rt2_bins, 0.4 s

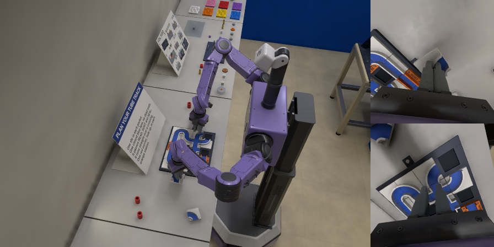R 376 -47 81, 0 1 -100, -94 34 0, 18. L 415 278 85, 1 0 -100, 75 66 1, 6. Base. Camera 237 1170 1425, 12 -68 -73, -98 -20 3

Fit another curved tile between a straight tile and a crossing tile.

0 130 53 131 128 127 69 207 103 72 132 128 127 133 255 128 128 128
